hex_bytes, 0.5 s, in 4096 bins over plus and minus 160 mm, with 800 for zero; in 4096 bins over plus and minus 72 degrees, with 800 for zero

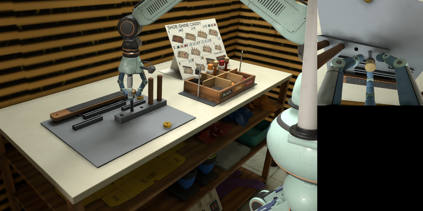R -94 426 1003, 0 100 0, -89 0 -46, 35, tips 0 -26 147, 22 12 147, -22 13 147. Base. Camera 527, 1 43 91, 100 -2 0

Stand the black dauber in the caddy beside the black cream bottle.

7FE7FF809800800800D7080085A8017BE7DA8018447DF7FC800800800
